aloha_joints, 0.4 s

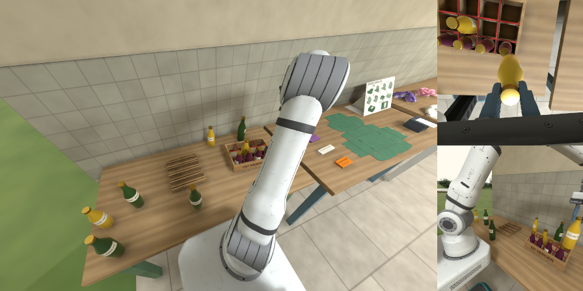R joints 49 25 86 0 69 -56, 424 -426 330, 0 0 -100, 11 -99 0, 24. Torso joints 536. Base. Camera -1 119 769, 65 -27 -71, -39 -92 0
[0.864, 0.435, 1.507, 0.000, 1.203, -0.970, 0.22, 0.536, 0.000, 0.000, 0.000]

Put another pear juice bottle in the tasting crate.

[0.763, 0.566, 1.373, 0.003, 1.201, -0.870, 0.00, 0.536, 0.000, 0.000, 0.000]
